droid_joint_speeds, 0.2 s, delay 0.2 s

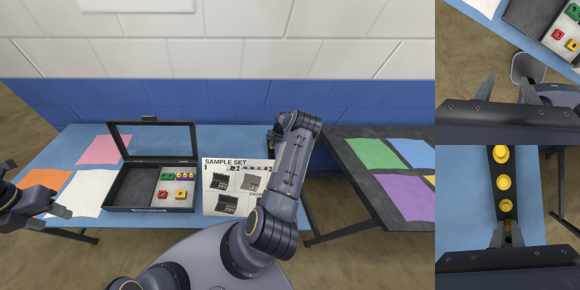R joints 41 52 -7 57 -10 57 -7, 462 -609 34, 0 0 -100, -55 -83 0, 12. L joints 16 -9 10 107 -19 80 -3, 316 321 332, 0 0 -100, 1 -100 0, 50. Torso joints 589. Base. Head -24 49. Camera 44 -33 750, 60 -27 -75, -41 -91 0

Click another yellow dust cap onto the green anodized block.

[-0.02, -0.08, 0.00, 0.03, 0.00, 0.05, 0.00, 1.00, 0.00, 0.00, 0.00, 0.00, 0.00, 0.00, 0.00, 0.55, 0.000, 0.000, 0.000, 0.00, 0.00, 0.00]
